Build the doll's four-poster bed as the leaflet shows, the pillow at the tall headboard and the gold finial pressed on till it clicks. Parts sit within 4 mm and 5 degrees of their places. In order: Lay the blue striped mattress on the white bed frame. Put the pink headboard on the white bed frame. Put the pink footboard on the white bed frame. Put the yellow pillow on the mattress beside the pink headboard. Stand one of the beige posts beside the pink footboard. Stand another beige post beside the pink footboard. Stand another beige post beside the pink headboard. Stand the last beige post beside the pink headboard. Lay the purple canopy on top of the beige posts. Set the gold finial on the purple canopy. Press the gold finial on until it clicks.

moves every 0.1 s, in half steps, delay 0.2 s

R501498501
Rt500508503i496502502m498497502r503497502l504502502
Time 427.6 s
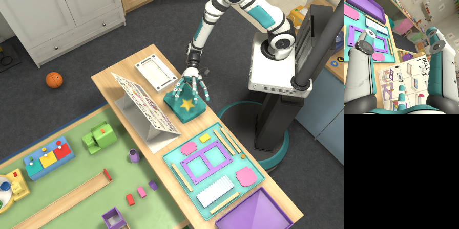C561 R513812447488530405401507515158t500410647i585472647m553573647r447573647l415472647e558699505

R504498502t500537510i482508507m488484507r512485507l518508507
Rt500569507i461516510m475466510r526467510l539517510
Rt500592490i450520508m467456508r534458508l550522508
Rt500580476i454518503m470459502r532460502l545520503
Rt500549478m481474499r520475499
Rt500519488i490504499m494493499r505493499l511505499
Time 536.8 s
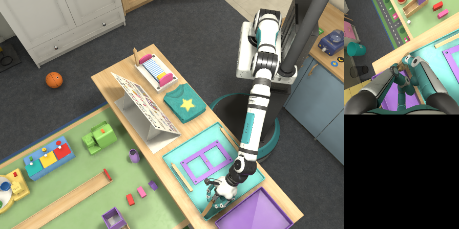C561 R536829325456582464564557551039t500528598i514496648m516522608r484522608l486497648e587737438

R473476588499518490500
R470478596498520489500
R468478600501520489500
R467480601501520489500
R467482601499520490500
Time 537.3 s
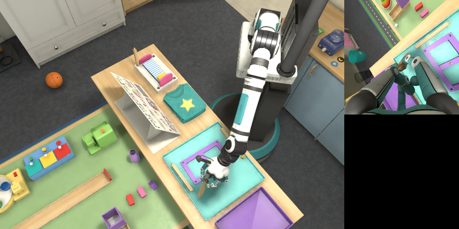C561 R528822350459586471578550538039t500528598i514496648m516522608r484522608l486497648e583713450

R468484603502520490500
R470484602502520490500
R470484602501520492500
R470484602501520492500
R468484603501520492500
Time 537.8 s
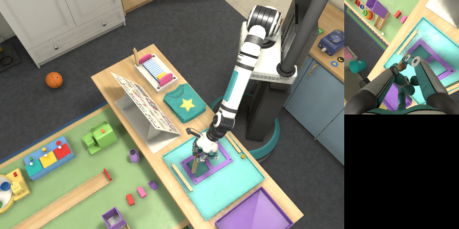C561 R520819375462589477587543524039t500528598i514496648m516522608r484522608l486497648e580701462

R467486601502520493500
R467486601502520493500
R470486602502520493500
R470486602502520493500
R470488602502520493500
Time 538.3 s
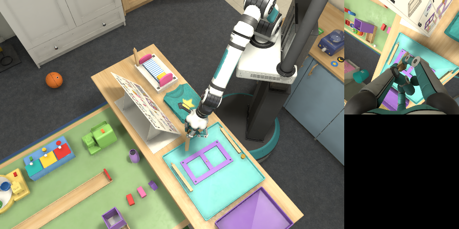C561 R510815406465592485593536505039t500528598i514496648m516522608r484522608l486497648e577689478

R470488602502520493500
R470488602503520495500
R468488603502520496500
R468488603502520496500
R470488602503520495500
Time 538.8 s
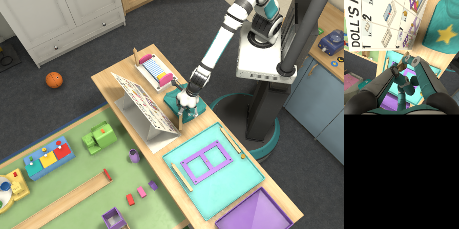C561 R502812432468594491594531489039t500528598i514496648m516522608r484522608l486497648e576684489

R470488602503520495500
R468488600503520497500
R470490602503520497500
R470490602503520497500
R470490602503520497500
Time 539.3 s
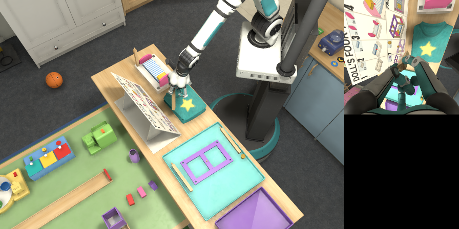C561 R493810460471596498592527471039t500528598i514496648m516522608r484522608l486497648e575681500

R470490602503520497500
R470492602503520497500
R471492603503520497500
R470492602504520499500
R470494602504520499500
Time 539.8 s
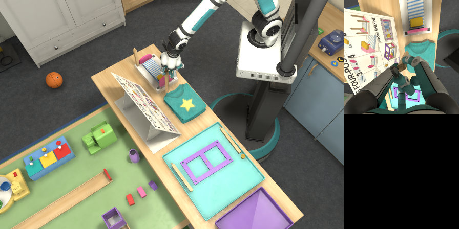C561 R484808488475597505586525455039t500528598i514496648m516522608r484522608l486497648e573680509

R470496602504518499500
R468496603504518499500
R471498603504520499500
R470500602503520500500
R470502602504520502500
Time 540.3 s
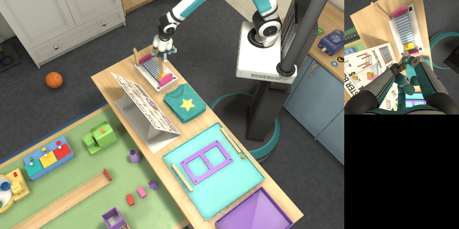C561 R474807517478597512576525440039t500528598i514496648m516522608r484522608l486497648e567682516

R470506602506518500500
R471512600506518500500
R473518599504518502500
R473528590504518502500
R477536579504516502500
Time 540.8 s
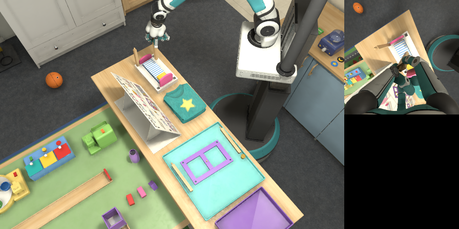C561 R465810545482596519565526428039t500528598i514496648m516522608r484522608l486497648e559687525

R484544560504510502500
R489546542503506500500
R494544524501504501500
R498536510
R503524503
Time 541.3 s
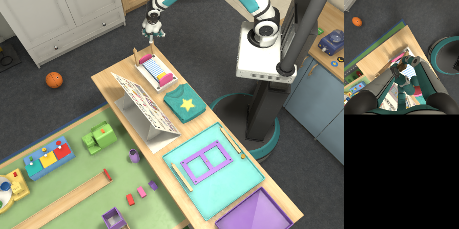C561 R460821562484596523556528422039t500528598i514496648m516522608r484522608l486497648e548696532

R504514502
R503506500
hold
hold
hold
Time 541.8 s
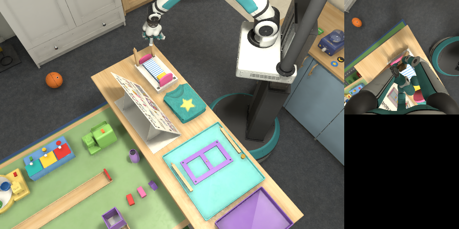C561 R459827563483596523556529422039t500528598i514496649m516522608r484522608l486497648e545699533

hold
hold
R504498502
R506498500
hold
hold
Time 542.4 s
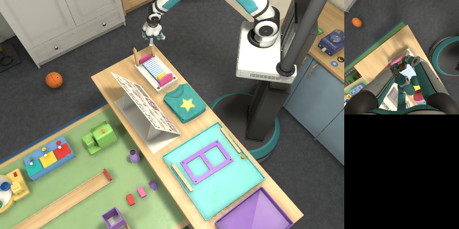C561 R460827563483596523556529422039t500528598i514496648m516522608r484522608l486497648e545699533

hold
hold
R501500501500502500500
hold
R503500503
R503502503
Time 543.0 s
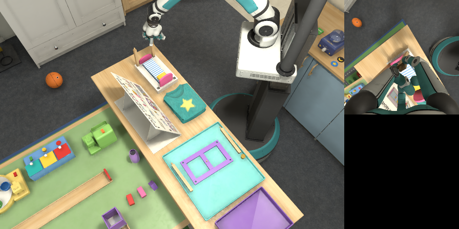C561 R460827563483596524555529422039t500528598i514496648m516522608r484522608l486497648e545699533

R504506502
R503508500
R503510500
R501510501
R501508501
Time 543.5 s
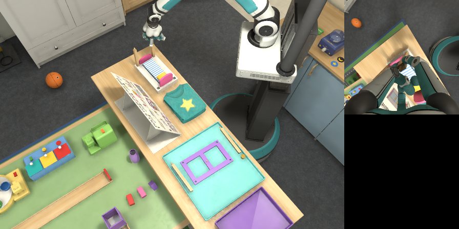C561 R460828563483596524555529422039t500528598i514496649m516522608r484522608l486497648e545700534

R501508501
R501508499501500499500
R501510499
R501510499
R501508501
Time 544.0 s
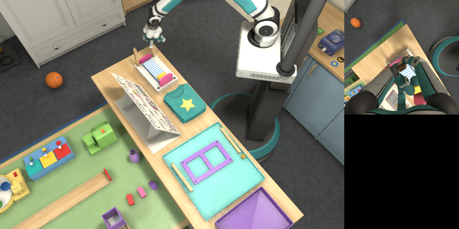C561 R460831563484596524555529422039t500528598i514496649m516522608r484522608l486497648e543701534

R501506501
hold
hold
hold
Rt500500501i503499500l497499500
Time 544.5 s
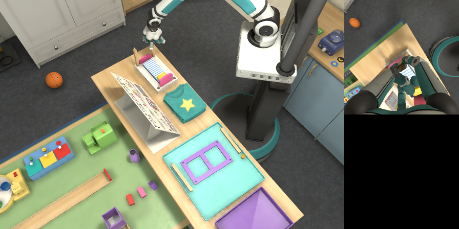C561 R460834562484596524555529422039t500528598i514496648m516522608r484522608l486497648e542703534

Rt500500502
Ri503499500l497499500
Ri503499500l497499500
Ri503499500l497498500
Rt500500499i503499500l497498500
Rt500500498i503499500l497498500
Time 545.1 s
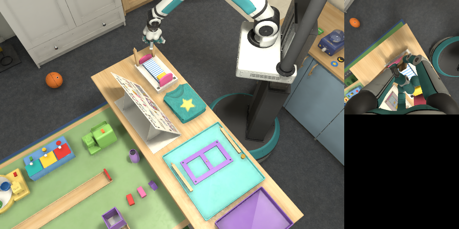C561 R460834562484596524555529422039t500528600i517494648m516522608r484522608l483496648e542703534

Ri503499500l497498500
Ri503499500l497499500
Ri503499500l497499500
Rt500500501i503499500l497499500
Rt500500502i503499500l498499499
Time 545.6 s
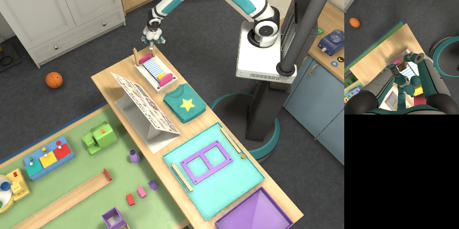C561 R460834562484596524555529422039t500528598i522493648m516522608r484522608l478493648e542703534

R503494500i502499499
R507480496l500500499
R514468485499500499500i499500499
R529476464495500497500t500500499
R546490443493502495500t500500498
R557500428493502495500
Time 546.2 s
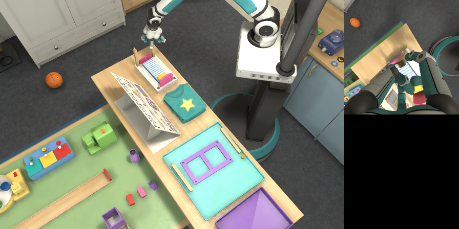C561 R461830561485596524555528422039t500528600i524492647m516522608r484522608l477492647e544700533

R562506422490500495500
R563510420490500495500
R562512422492500494500t500500501
R562514422492500494500t500500502
R563516420490500495500
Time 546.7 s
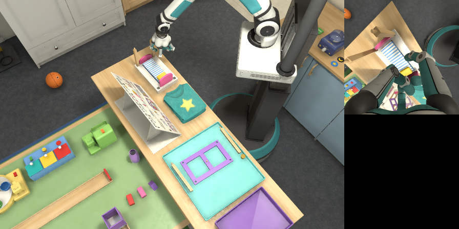C561 R476831541489598517556521420039t500528598i523492647m516522608r484522608l477492647e550693525

R563516420490500495500
R563516420492500494500
R562516422492500494500t500500499
R562516422490500495500
R562516422489500494500t500500498
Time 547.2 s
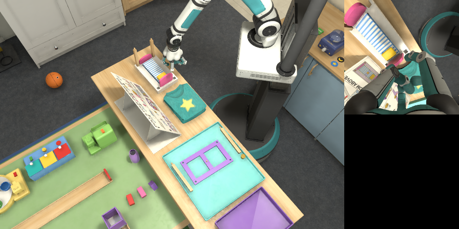C561 R493835518494599510557512419039t500528600i523492647m516522608r484522608l477492647e555689517

R563516420491500492500
R562518422490500495500t500499500
R562518422490500495500t500500501
R562518422490500495500t500500502
R562520422490500495500
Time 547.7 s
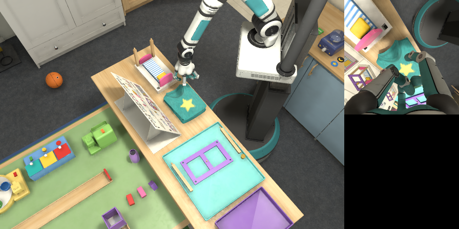C561 R510841495498600503557503418039t500528598i523492647m516522608r484522608l477492647e558688507

R563520420492500494500
R563518420492500494500
R560518420490500495500t500500498
R560520420489500494500
R562522422489500494500
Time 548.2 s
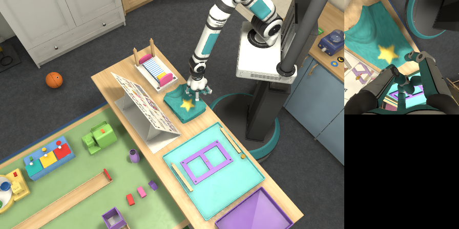C561 R528847471504600495557494418039t500528600i523492647m516522608r484522608l477492647e561691493

R559522421490500495500
R560522420490498495500
R560522420490498495500t500500501
R557526423490500495500t500500502
R553528427490500495500
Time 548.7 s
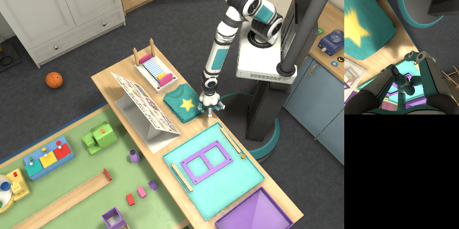C561 R545853448509599488557485419039t500528598i523492647m516522608r484522608l477492647e565696478

R545526439490500495500
R536524453493500495500
R522522470495500497500t500500499
R512518484t500500498
R505510493
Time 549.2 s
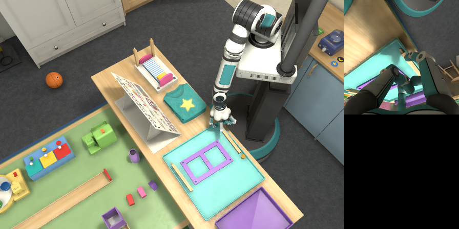C561 R557860432512598482556479420039t500528600i523492647m516522608r484522608l477492647e568702468

hold
hold
Rt500500501
R501500501t500500502
R501512501
